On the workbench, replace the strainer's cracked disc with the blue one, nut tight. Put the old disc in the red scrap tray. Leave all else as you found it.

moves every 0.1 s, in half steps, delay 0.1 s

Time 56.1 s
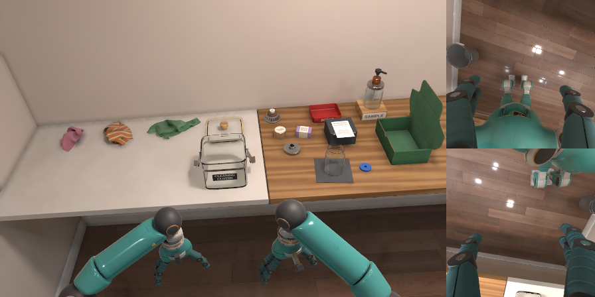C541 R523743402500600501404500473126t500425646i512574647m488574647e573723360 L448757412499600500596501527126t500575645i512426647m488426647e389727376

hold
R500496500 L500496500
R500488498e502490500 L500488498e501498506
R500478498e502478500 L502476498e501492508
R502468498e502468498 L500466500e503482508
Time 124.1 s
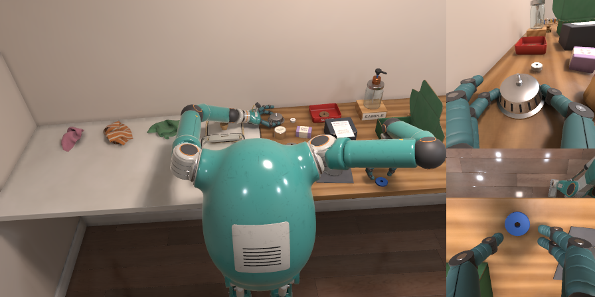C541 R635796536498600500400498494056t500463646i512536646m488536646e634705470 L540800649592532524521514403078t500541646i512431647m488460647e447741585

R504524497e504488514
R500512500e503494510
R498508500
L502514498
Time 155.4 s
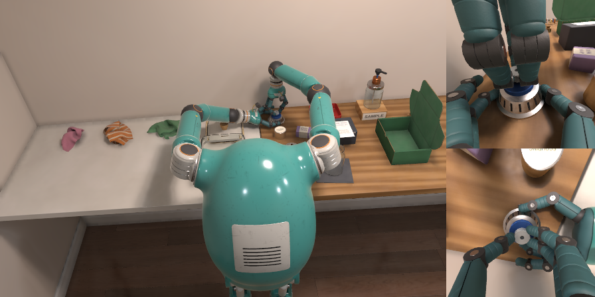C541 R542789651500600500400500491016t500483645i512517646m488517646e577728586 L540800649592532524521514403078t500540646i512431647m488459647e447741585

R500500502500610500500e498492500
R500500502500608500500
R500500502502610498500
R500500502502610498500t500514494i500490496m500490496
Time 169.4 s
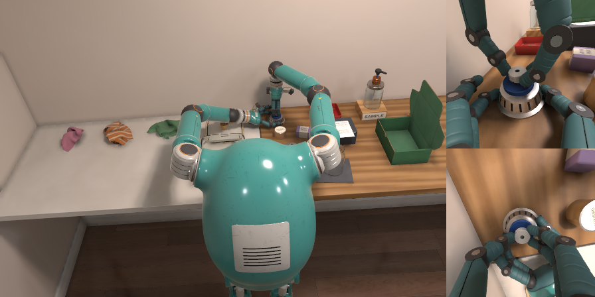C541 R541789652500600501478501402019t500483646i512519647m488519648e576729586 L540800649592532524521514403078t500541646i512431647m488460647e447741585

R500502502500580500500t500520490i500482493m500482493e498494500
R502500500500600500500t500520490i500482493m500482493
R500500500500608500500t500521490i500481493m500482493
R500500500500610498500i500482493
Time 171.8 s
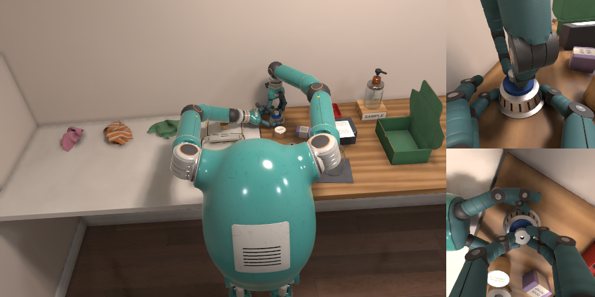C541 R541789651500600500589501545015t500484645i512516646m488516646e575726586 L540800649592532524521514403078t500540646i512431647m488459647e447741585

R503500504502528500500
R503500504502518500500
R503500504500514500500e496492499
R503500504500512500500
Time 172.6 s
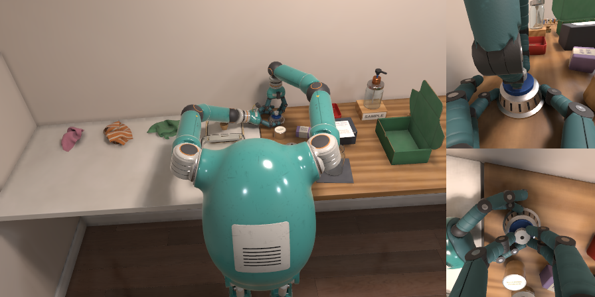C541 R541789651500600500598500519015t500484645i512516646m488516646e575725586 L540800649592532524520514403078t500540646i512431647m488459647e447741585

R502500502500512500500
R502500502500514500500i500477490
R503500504500514500500
R503500504500514500500
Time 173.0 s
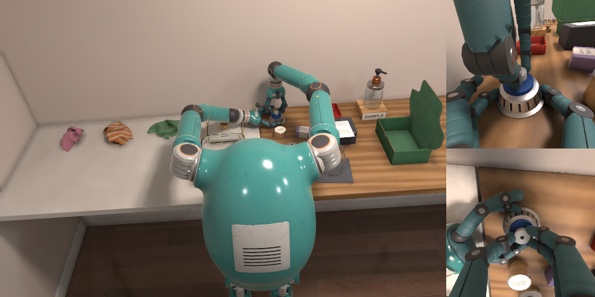C541 R541789651500600500599500510015t500484645i512516646m488516646e575725586 L540800649592532524520514403078t500540646i512431647m488459647e447741585

R502500502500514500500
R502500502500512500500
R503500504500512500500
R500500500500498500500
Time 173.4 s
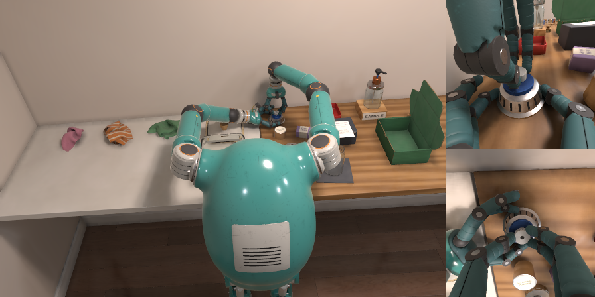C541 R541789651500600499600500501015t500484645i512516646m488516646e575725586 L540800649592532524520514403078t500540646i512431647m488459647e447741585

R500500500500492500500
hold
hold
hold
R500500502500498500500t500518492i500487496m500486495 L500508498t500495500m500502500
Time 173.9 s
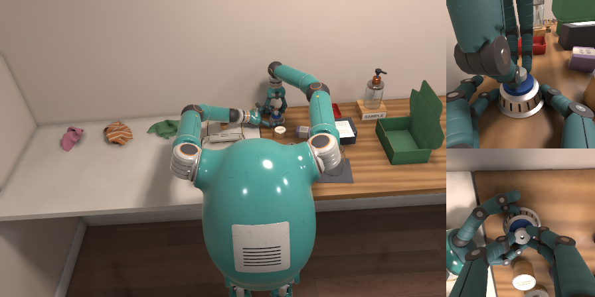C541 R541789651500600500600500504015t500484645i512516646m488516646e575725586 L540800649592532524520514403078t500540646i512431647m488459647e447741585

R500500502500494500500t500502500i500499500m500499500 L499502496t500499500m500501500
R500500500500494500500t500499500i500501500m500501500 Lt500502500i500498500m500499500
R500500500500494500500t500498500i500502500m500502500 L500502500t500504500i500497500m500499500
R500500500500492500500t500497499i500503499m500503499 L500502500t500505500i500496500m500498500
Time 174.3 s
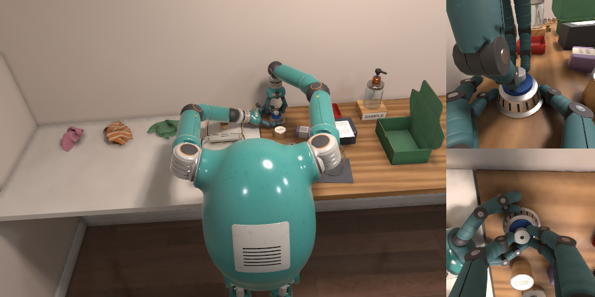C541 R541789651500600500600500509020t500482646i512518647m488519647e575725586 L540800648592532524520514403081t500541646i512429647m488456648e446740585

R500498500t500493499i500507499m500507499 L498500498t500512500m500491500
R500482500500506500500t500488500i500511500m500511500 L485492494t500524499m500481499
R500464500500514500500t500490500i500508500m500508500 L471478492t500522499
R505440493t500495500 L454462489t500512499
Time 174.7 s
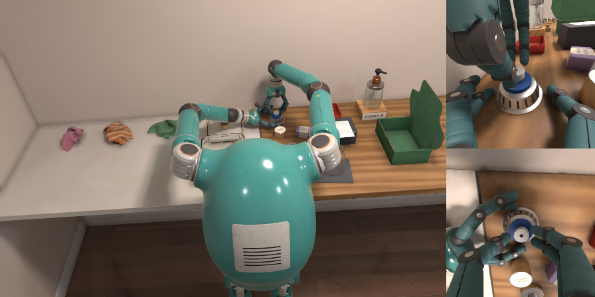C541 R541785651500600500600500506039t500471645i512527646m488528647e575723586 L537797648591533524520514403112t500562646i512426647m488441647e442738585

R512424486498500500500i500502500 L445450484t500502500
R517420481500494500500 L449440484t500499500
R521428477500492500500e532454487 L457440486
R521438479498492500500e526458486 L466448491i500502500
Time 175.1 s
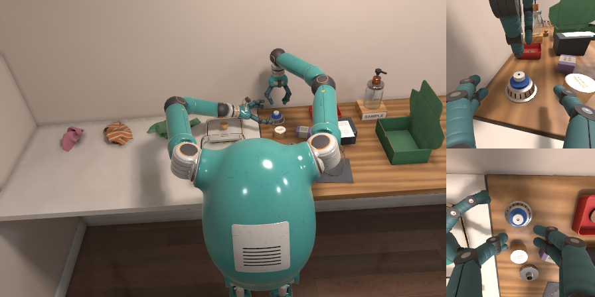C541 R544768647500600500600500509042t500470645i512529646m488529646e582714583 L525785644591533524521514403116t500564646i512426647m488437647e429726583

R517452481498494500500 L472456492i500504500
R512468486500496500500 L481470495i500506500
R507478491 L488478498i500506500
R504490497 Li500506500
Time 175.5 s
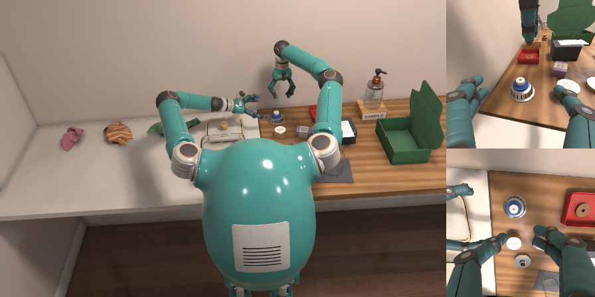C541 R547760644499600500599501512042t500470645i512529646m488529646e586709581 L521778643591533524521514403112t500564645i512433647m488437647e425719581

R500496500 L498498500
hold
hold
hold
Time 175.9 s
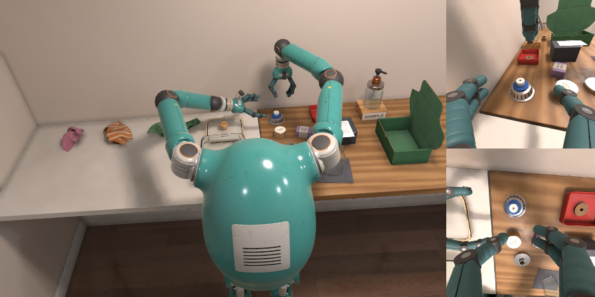C541 R547759644499600500599501512042t500470645i512529646m488529646e586709581 L521777643591533524520514403110t500564646i512437647m488437647e424719581

hold
hold
hold
hold
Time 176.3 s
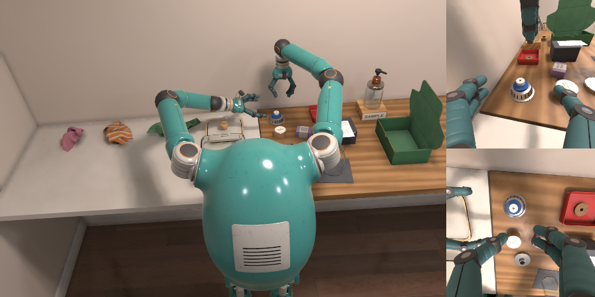C541 R547759644499600500599501512042t500470645i512529646m488529646e586709581 L521777643591533524520514403110t500564646i512437647m488437647e424719581

hold
hold
hold
hold
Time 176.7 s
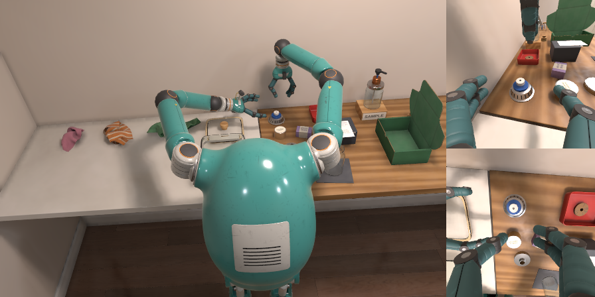C541 R547759644499600500599501512042t500470645i512529646m488529646e586709581 L521777643591533524520514403110t500564646i512437647m488437647e424719581

done
